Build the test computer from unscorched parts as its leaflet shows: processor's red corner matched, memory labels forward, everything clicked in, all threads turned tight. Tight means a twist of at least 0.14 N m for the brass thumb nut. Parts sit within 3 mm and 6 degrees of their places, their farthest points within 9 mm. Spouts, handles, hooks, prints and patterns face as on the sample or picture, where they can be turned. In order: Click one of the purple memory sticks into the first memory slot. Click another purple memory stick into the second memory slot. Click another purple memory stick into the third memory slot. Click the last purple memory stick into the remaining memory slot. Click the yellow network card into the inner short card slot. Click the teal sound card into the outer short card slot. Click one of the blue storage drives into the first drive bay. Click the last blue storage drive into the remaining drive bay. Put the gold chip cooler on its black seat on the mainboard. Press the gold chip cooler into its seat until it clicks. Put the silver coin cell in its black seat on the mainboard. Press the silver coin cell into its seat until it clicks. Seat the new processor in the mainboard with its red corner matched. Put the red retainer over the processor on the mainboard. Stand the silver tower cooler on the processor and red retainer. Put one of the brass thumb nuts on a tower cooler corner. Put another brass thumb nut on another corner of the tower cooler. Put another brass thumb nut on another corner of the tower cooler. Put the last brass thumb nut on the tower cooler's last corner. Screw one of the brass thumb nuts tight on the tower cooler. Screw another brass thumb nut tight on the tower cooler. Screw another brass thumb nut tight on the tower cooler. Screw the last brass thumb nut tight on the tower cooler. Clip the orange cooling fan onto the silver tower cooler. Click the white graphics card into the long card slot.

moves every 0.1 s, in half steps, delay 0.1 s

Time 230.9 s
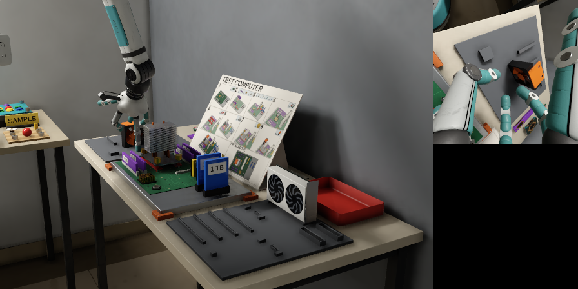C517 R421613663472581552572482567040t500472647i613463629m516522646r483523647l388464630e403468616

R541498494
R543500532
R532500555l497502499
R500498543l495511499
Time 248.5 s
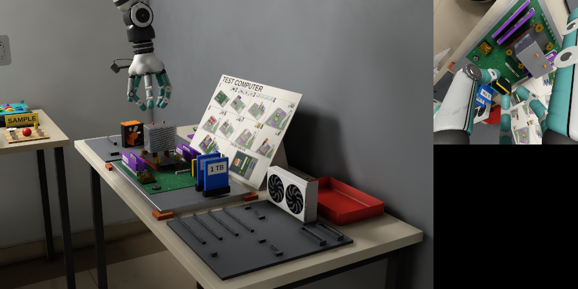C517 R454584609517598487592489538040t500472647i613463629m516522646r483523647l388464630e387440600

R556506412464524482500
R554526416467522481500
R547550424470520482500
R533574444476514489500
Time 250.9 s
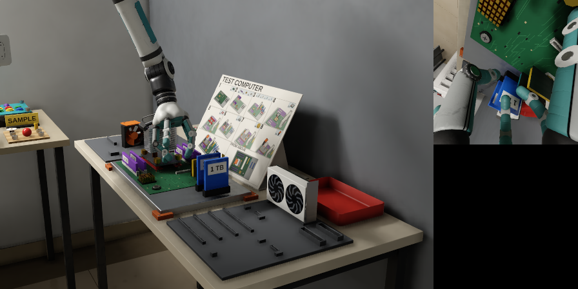C517 R472615592525585453596484523040t500472647i613463629m516522646r483523647l388464630e408473606

R454498465
R467500442i499497500
R497500454i498488499
R528500487
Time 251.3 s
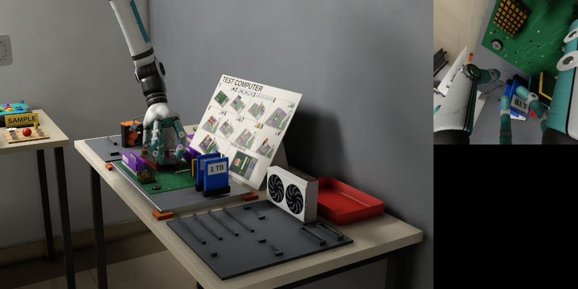C517 R466615585525585453596483521040t500472647i612466631m516522646r483523647l388464630e408469603

R542498529i501497498
R526500553
R487498538
R455498504
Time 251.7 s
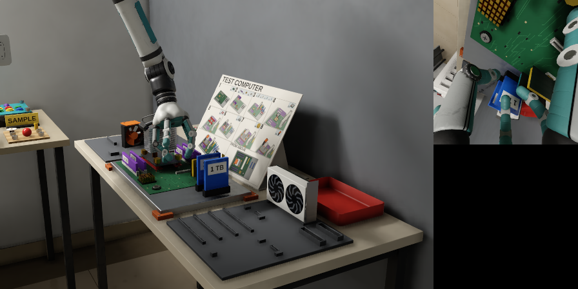C517 R470615593525585453596484523040t500472647i613463629m516522646r483523647l388464630e408472607

R454496465
R467500442i500497499
R497500454
R528500487i500489498
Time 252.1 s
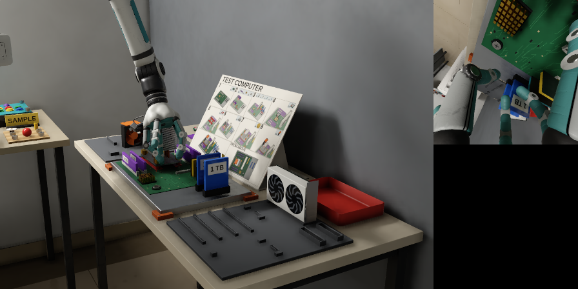C517 R465615585525585453596483520040t500472647i612469630m516522646r483523647l388464630e408469605

R542498529
R526500553
R487498538
R455498504
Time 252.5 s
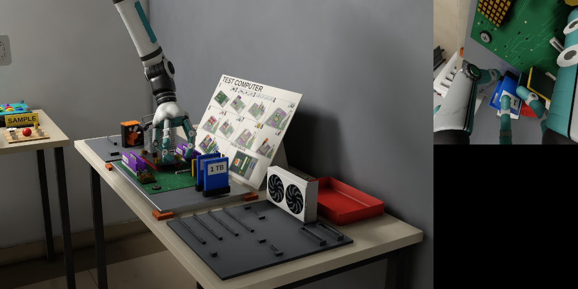C517 R472615592525585453596484523040t500472647i613463629m516522646r483523647l388464630e408472606

R454498465
R467500442i501496499
R497500452i498488499
R529500486i499487498
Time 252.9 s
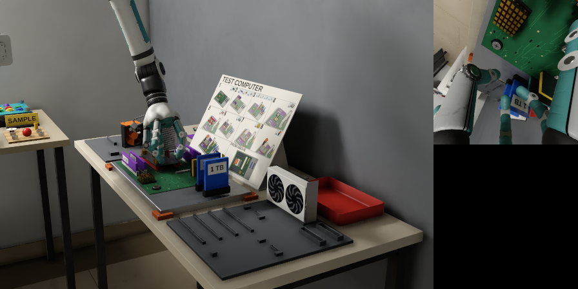C517 R466615585525585453596483521040t500472647i613466630m516522646r483523647l388464630e408469603

R542498529i500496499
R526500555i502500498
R487498538i502501499
R454498503
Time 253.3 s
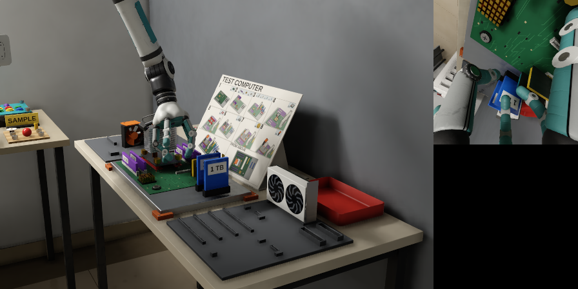C517 R470615593525585453596484523040t500472647i612463630m516522646r483523647l388464630e408472607

R454498465
R467500442i500497499
R498500454i499488498
R530500488i501488497
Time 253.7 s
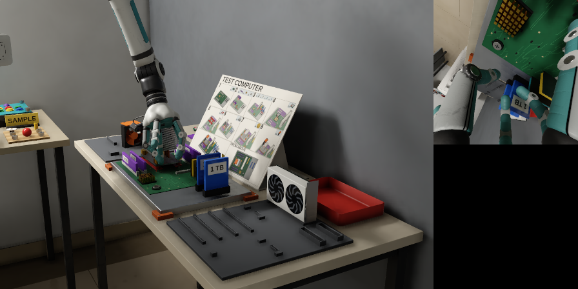C517 R466615585525585453596483521040t500472647i612467631m516522646r483523647l388464630e408469603

R542498529i501496498
R526500553
R487498538i501501500
R455498504i503500497
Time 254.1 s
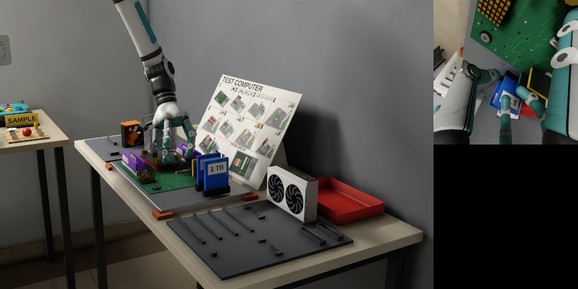C517 R472615592525585453596484523040t500472647i610463631m516522646r483523647l388464630e408473606

R454496465i502500498
R467500442i502496497
R493500458i500488497
R519498490i501489496
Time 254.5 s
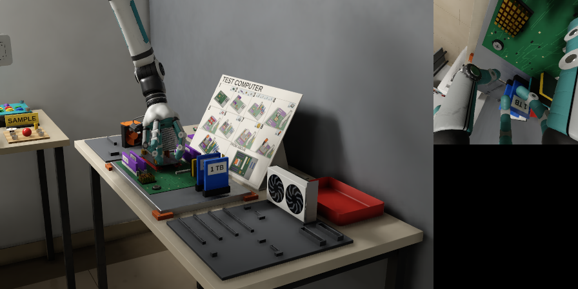C517 R465615585525585453596483521040t500472647i612466630m516522646r483523647l388464630e408469604

R524498505i501497499
hold
hold
Ri499501501
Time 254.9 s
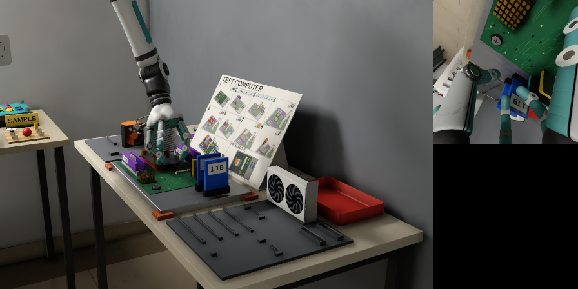C517 R469615586525585453596484523040t500472647i614462628m516522646r483523647l388464630e408471604

R501498503
R516498525
R524498544500498500500i502499498
R495498530
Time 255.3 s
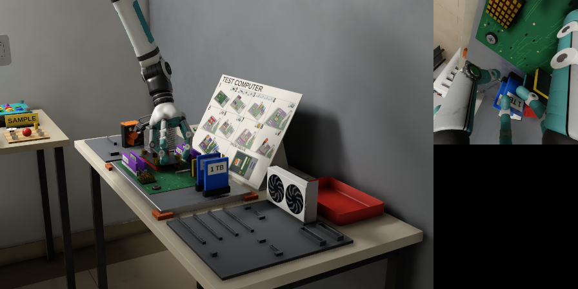C517 R471615590526585454596484523040t500472647i610464631m516522646r483523647l388464630e408471605

R459498501i503499497
R454498465i501500499
R466500444i498497501
R498500454i500488497
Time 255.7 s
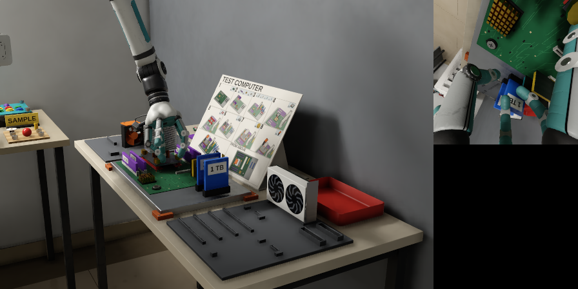C517 R467615589526584453596482521040t500472647i613475632m516522646r483523647l388464630e407470606

R534498490i502491496
R542500531i503497496
R526500555
R487498538
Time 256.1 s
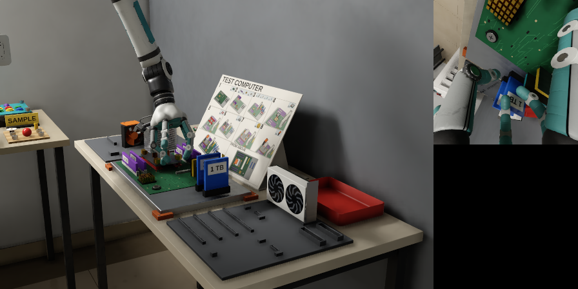C517 R472615589526585454596484523040t500472647i611463631m516522646r483523647l388464630e409472604

R454496502i502500498
R454496465
R467498442i502496497
R499500452i502488496
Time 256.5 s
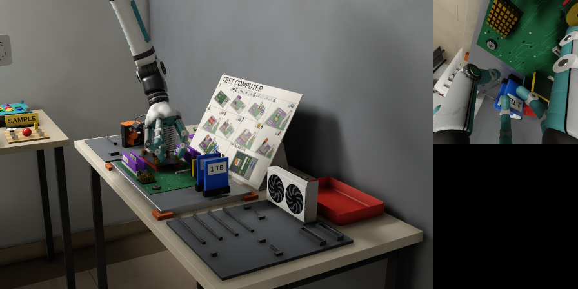C517 R466615589526584453596482522040t500472647i610474634m516522646r483523647l388464630e407470606

R539498489i504492494
R543500532i505496494
R526500555i503499497
R487498538i504499496
